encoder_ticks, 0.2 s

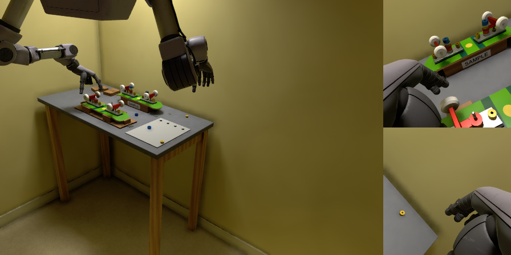R joints -36 30 139 9 -65 24, 306 -329 1006, 0 0 -100, 100 0 0, 96, tips 15 -12 123, 26 105 124, 5 106 125, -16 106 122, -40 102 103. L joints -34 17 125 34 -55 -8, 271 246 895, -10 -25 -96, -96 28 2, 96, tips 15 13 123, 26 -106 124, 5 -106 125, -11 -40 66, -27 -38 59. Torso joints 764. Base. Camera -824 -662 1348, 87 26 -43, 33 -94 8
1642,2385,3631,2155,1313,2326,96,15,-12,123,26,105,124,5,106,125,-16,106,122,-40,102,103,1656,2241,3465,2433,1419,1960,96,15,13,123,26,-106,124,5,-106,125,-11,-40,66,-27,-38,59,764,0,0,2048

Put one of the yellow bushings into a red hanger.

1642,2385,3631,2155,1312,2326,96,15,-12,123,26,105,124,5,106,125,-16,106,122,-40,102,103,1651,2252,3488,2430,1407,1979,96,15,13,123,26,-106,124,5,-106,125,-11,-40,66,-27,-38,59,764,0,0,2048
